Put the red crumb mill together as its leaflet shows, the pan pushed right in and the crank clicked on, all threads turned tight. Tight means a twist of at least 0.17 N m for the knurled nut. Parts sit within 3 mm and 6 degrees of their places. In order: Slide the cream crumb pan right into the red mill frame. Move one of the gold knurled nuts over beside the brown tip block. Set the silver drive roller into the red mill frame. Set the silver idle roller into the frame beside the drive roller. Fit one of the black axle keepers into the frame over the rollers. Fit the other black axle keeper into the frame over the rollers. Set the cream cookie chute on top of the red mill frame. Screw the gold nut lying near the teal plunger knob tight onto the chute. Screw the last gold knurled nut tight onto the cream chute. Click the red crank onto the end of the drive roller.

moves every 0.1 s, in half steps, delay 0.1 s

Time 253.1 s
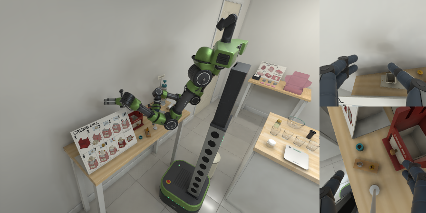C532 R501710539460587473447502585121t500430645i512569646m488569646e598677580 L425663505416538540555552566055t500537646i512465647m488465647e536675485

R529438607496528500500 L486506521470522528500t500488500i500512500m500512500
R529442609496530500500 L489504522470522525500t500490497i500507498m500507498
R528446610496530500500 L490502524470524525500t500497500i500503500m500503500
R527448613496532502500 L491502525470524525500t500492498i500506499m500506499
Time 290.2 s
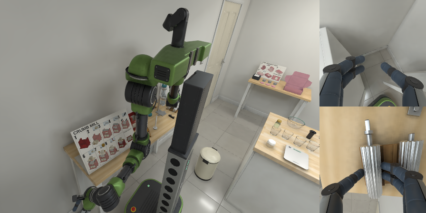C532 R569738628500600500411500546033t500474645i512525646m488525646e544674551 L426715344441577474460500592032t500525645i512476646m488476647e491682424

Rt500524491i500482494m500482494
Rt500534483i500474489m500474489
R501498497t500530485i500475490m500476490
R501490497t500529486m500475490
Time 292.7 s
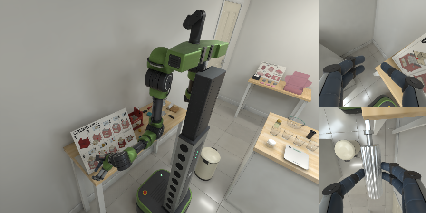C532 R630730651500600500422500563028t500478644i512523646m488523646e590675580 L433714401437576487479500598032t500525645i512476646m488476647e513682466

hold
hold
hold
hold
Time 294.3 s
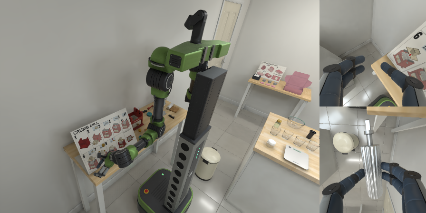C532 R627718655501600505413499550028t500478644i512523646m488523646e588675578 L433715403437576487480500598032t500525645i512476646m488476647e513682467

R410442496500454500500
R409450490500454500500
R407452488500454500500
R405456482499454498500
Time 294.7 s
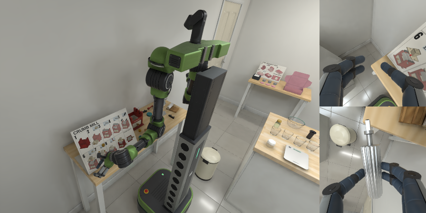C532 R611708655500600506403499523028t500478644i512523646m488523646e583677574 L433715403437577487480500598032t500525645i512476646m488476647e513682467

R406456479499454498500t500525490
R406458477499454498500
R407460474499454498500
R407462471499454498500
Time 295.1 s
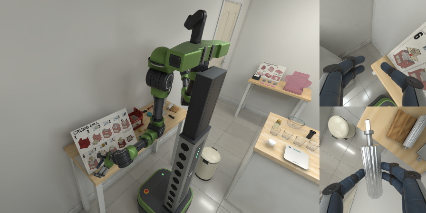C532 R592699652500600505400501492028t500477644i512523646m488523646e578679568 L433715403437577487480500598032t500525645i512476646m488476647e513682467

R409462470498454497500
R410462469498454497500
R409464467499454498500
R410466464499454498500t500524491
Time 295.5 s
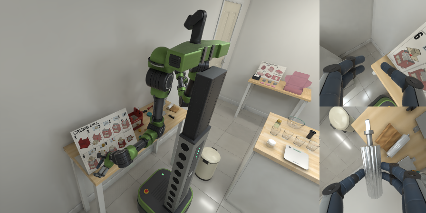C532 R575693647502600504407503464028t500477644i512523646m488523646e574680564 L433715403437577487480500598032t500525645i512476646m488476647e513682467

R410466461499454498500
R411466459500454497500
R412466457500454497500
R413468455500454497500i500478491m500479492
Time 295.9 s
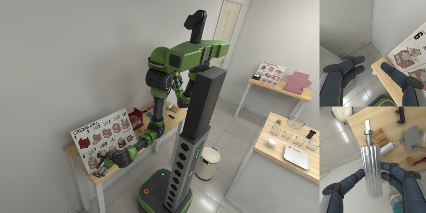C532 R561688642502600504419504442028t500477645i512523646m488523646e572680562 L433715403437577487480500598032t500525645i512476646m488476647e513682467

R413470455499454498500
R412472453500454500500
R412474450500454500500
R410474447502454499500
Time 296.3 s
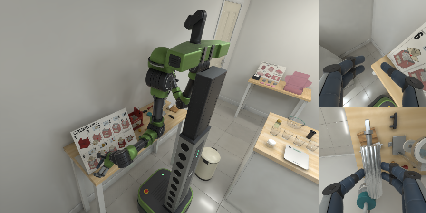C532 R543683633503600506441506419028t500477645i512522646m488523646e569680559 L433715403437577487480500598032t500525645i512476646m488476647e513682467

R410476444502454499500
R411478441500454500500
R411480439500454500500
R411482436500454500500
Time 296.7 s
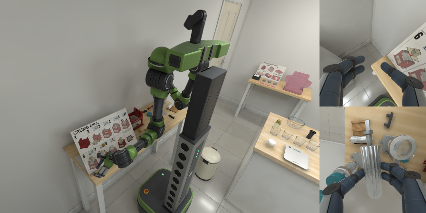C532 R526679624502600507466507406028t500477645i512522646m488523646e566680557 L433715402437577487480500598032t500525645i512476646m488476647e513682467

R411484431500454500500
R410486427500454500500
R410488424498454501500
R411490419498452501500
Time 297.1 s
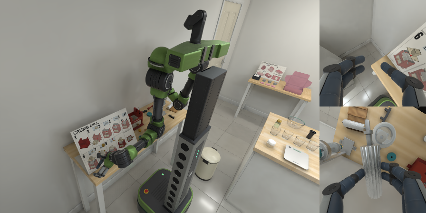C532 R512677614502600508490508401028t500477645i512522646m488523646e563680556 L433715402437577487480500598032t500525645i512476646m488476647e513682467

R413494415498452501500
R416498408497454500500
R418502404497454500500
R422506399497454500500
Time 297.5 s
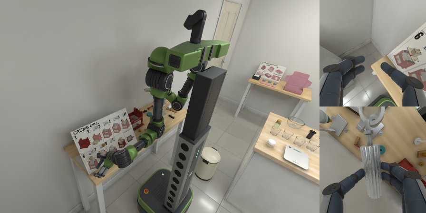C532 R496676599500600508519507402028t500477645i512522646m488523646e559679553 L433715402437577487480500598032t500525645i512476646m488476647e513682467

R424510395497454500500
R431516392497456500500
R435522389494458499500
R443528391494460499500
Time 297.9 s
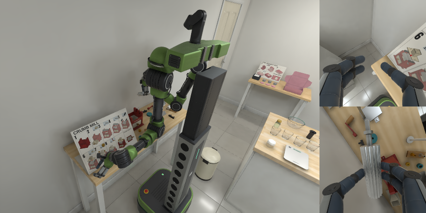C532 R481678581499600506546506411028t500477645i512522646m488523646e555679550 L433715402437577487480500598032t500525645i512476646m488476647e513682467

R451534395494462499500
R460538403496466498500
R468542415496470498500
R476544429496476498500
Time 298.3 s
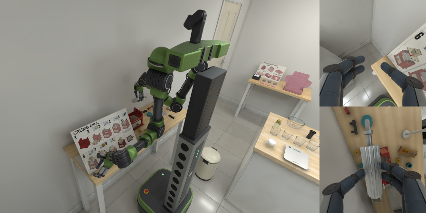C532 R471684562500600504565503424028t500477645i512522646m488523646e554679545 L433715402437577487480500598032t500525645i512476646m488476647e513682467

R482546441496480498500
R488544457497486500500
R494540467497490500500
R498536477
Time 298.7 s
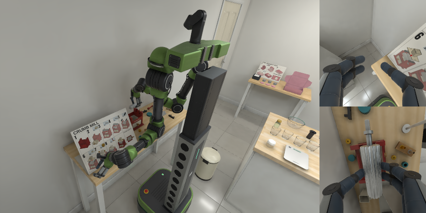C532 R467693551501600502575501433028t500477645i512522646m488523646e555679543 L432715402437577487480500598032t500525645i512476646m488476647e513682467

R501532484498496501500
R503530490500496500500
R503526493
R502518496
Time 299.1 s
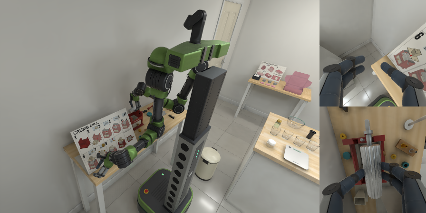C532 R466700548501600502577500436028t500477645i512522646m488523646e557679543 L432715402437577487480500598032t500525645i512476646m488476647e513682467

R502512499
hold
hold
hold
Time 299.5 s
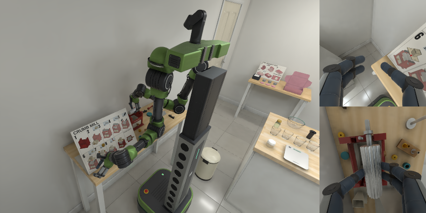C532 R466702547501600502577500436028t500477645i512522646m488523646e558680543 L432715402437577487480500598032t500525645i512476646m488476647e513682467

hold
hold
R506496501
R507496503
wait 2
R506498501
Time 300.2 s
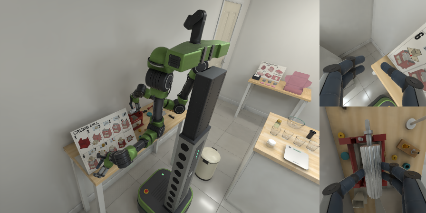C532 R466702548501600502577500436028t500477645i512522646m488523646e558680543 L432715402437577487480500598032t500525645i512476646m488476647e513682467

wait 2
R504502499498500501500
R507508500
R508516501498500501500
R508522501498500501500
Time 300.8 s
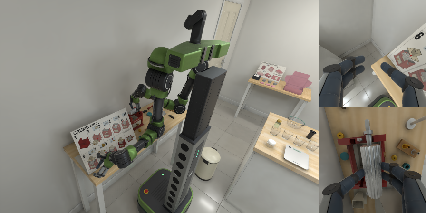C532 R466703548501600501577500436028t500477645i512522646m488523646e559680543 L432715402437577487480500598032t500525645i512476646m488476647e513682467

R507526500
R504526499
R504526499
R504524499
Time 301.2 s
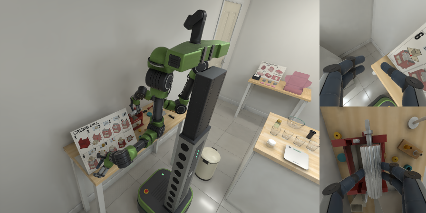C532 R467709548501600501577500436028t500477645i512522646m488523646e562680543 L433715402437577487480500598032t500525645i512476646m488476647e513682467

R503524500
R503524500
R504524499
R504522499
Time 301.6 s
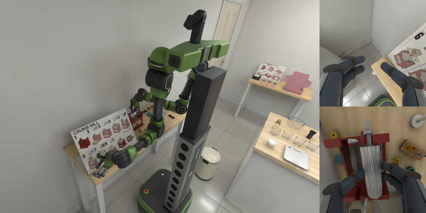C532 R467713548501600501577500436028t500477645i512522646m488522646e563681543 L432715402437577487480500598032t500525645i512476646m488476647e513682467

R504516499
R504512499
hold
hold
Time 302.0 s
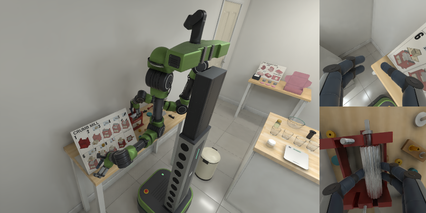C532 R467717548501600501577500436028t500477645i512522646m488522646e564681544 L432715402437577487480500598032t500525645i512476646m488476647e513682467

hold
R503500500t500513496i500489497m500489497
Rt500501500i500500501m500500501
Rt500498500i500501500m500501500
Rt500497500i500503500m500503500
Rt500497499i500503499m500503499
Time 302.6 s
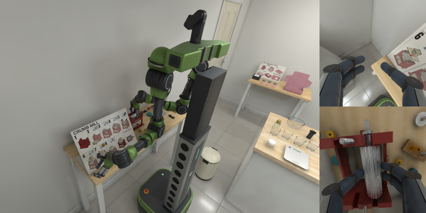C532 R467717548501600501577500436033t500474645i512524646m488524646e564681544 L433715402437577487480500598032t500525645i512476646m488476647e513682467

Rt500496500i500506500m500505500
Rt500496500
Rm500504501
R504492499
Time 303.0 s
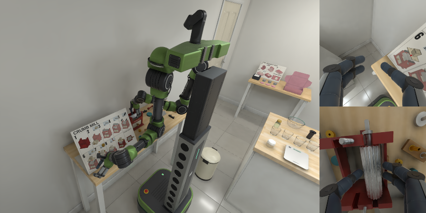C532 R467717548501600501577500436041t500470645i512529646m488528646e564681544 L433715402437577487480500598032t500525645i512476646m488476647e513682467

R504478499
R504460502498502501500i500501500m500501500
R505440506497506502500
R506438515494514505500
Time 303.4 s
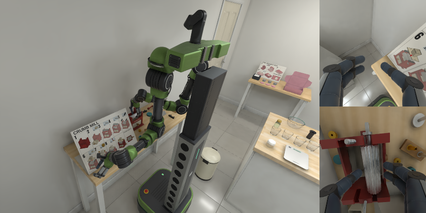C532 R467713548501600500577500436043t500469645i512530646m488530647e564681544 L433715402437577487480500598032t500525645i512476646m488476647e513682467

R509448523489524508500t500499501
R511464529484532509500
R512476531481536511500
R511480532481538511500
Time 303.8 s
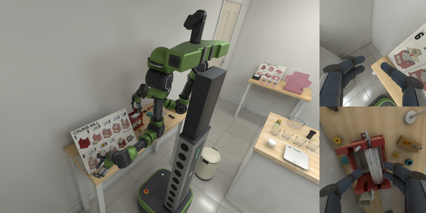C532 R468704551495600493566498425045t500468646i512530646m488530647e563681544 L433715402437577487480500598032t500525645i512476646m488476647e513682467

R510482530479540512500
R508482529479540512500
R508484529479540512500
R507484527481538514500
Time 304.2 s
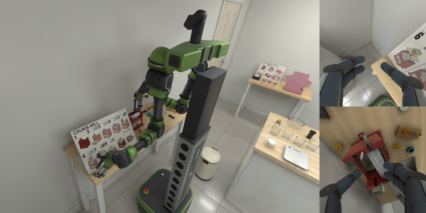C532 R469701557483597482544491411045t500468646i512530646m488530647e565681546 L433715402437577487480500598032t500525645i512476646m488476647e513682467

R507484527481538514500
R507482527481538514500
R506482528479538512500
R504482526481538514500
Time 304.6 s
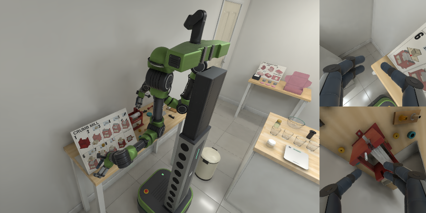C532 R470698562470592476523483404045t500468646i512530646m488530647e568681547 L433715402437577487480500598032t500525645i512476646m488476647e513682467

R503482528481538514500
R504482526481538514500
R504480529481540514500
R505480531481540514500
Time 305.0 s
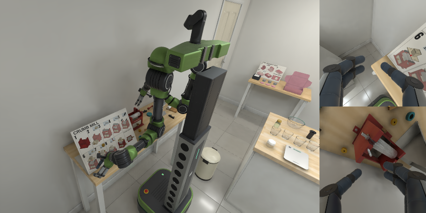C532 R470695566456586474502472404045t500468646i512530646m488530647e570682547 L433715402437577487480500598032t500525645i512476646m488476647e513682467

R505482531481538514500
R505482531479538515500
R505482531479538515500
R505480534482540516500
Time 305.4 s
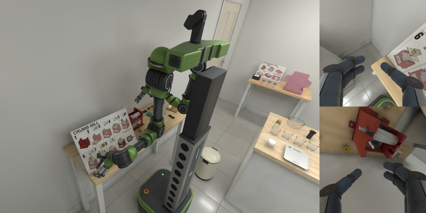C532 R470692571444579476485462409045t500468646i512530646m488530647e571682547 L433715402437577487480500598032t500525645i512476646m488476647e513682467

R506480535482538516500
R506480535481538514500
R507482537481538514500
R510482537481540514500
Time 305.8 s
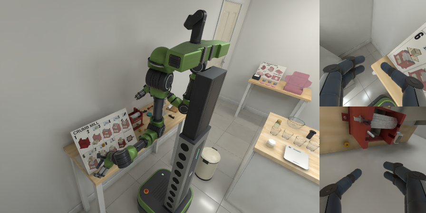C532 R470688578430570483467448421045t500468646i512530646m488530647e573682547 L433715402437577487480500598032t500525645i512476646m488476647e513682467

R511482539481540514500
R511482539481540514500
R511484539482538516500
R514484539482538516500
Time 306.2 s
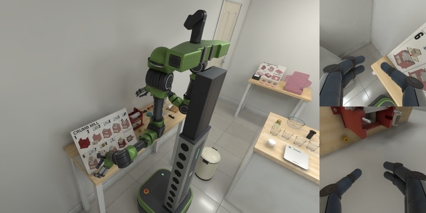C532 R472685586422562493455436438045t500468646i512530646m488530647e575682547 L433715402437577487480500598032t500525645i512476646m488476647e513682467

R515484541481538514500
R518486541481540514500
R518486541481540514500
R518488541482540513500
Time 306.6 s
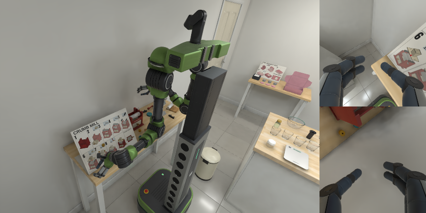C532 R474682592417555504449427455045t500468646i512530646m488530647e576682546 L433715402437577487480500598032t500525645i512476646m488476647e513682467

R518488541482538513500
R521488542481540514500
R523490542481540514500
R526490543481540514500
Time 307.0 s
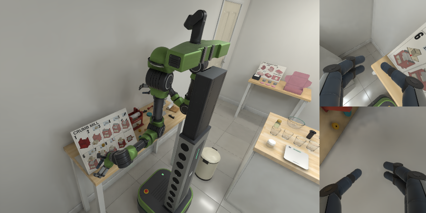C532 R477680601415548521448417480045t500468646i512530646m488530647e578682546 L433715402437577487480500598032t500525645i512476646m488476647e513682467

R528492542482538513500
R529494540482540513500
R529496540481540514500
R532496541481540514500
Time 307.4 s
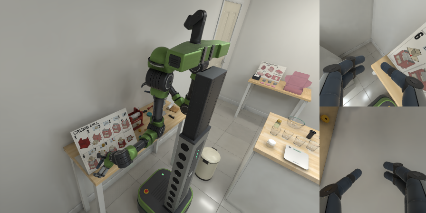C532 R481679608417545534452413499045t500468646i512530646m488530647e579682545 L433715402437577487480500598032t500525645i512476646m488476647e513682467

R532498541481540514500
R534498540482540513500
R535500539481540511500
R537500537481538511500
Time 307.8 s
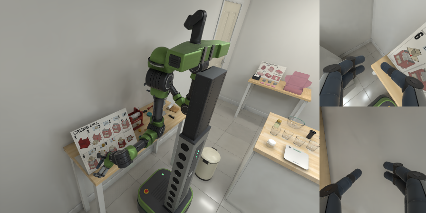C532 R488679616425543550463410522045t500468646i512530646m488530647e580682544 L433715402437577487480500598032t500525645i512476646m488476647e513682467

R537502535479538512500
R537504535481540514500
R539504533481540514500
R541506532482540513500
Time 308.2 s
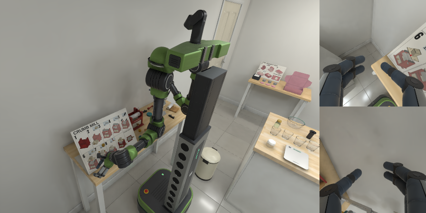C532 R495679623435544562478411540045t500468646i512530646m488530647e581682544 L433715402437577487480500598032t500525645i512476646m488476647e513682467

R542508531481540511500
R543510528481540511500
R544510527479540512500
R543512525479540512500
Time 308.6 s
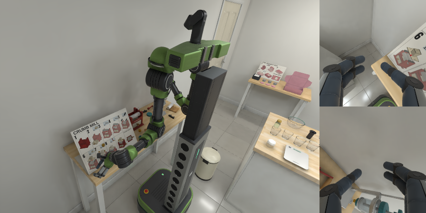C532 R501681628446547570494415553045t500468646i512530646m488530647e581682543 L433715402437577487480500598032t500525645i512476646m488476647e513682467

R543512525479540512500
R544514523481538511500
R545514522481538511500
R545514517479540512500
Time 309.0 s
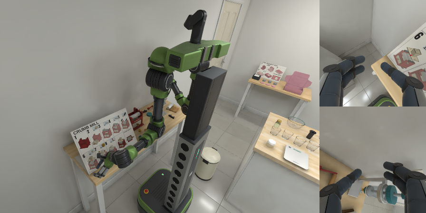C532 R509683632460553575514423562045t500468646i512530646m488530647e581682543 L433715402437577487480500598032t500525645i512476646m488476647e513682467

R545516517479540512500
R543516515479540512500
R543518515480540510500
R544518513478538511500
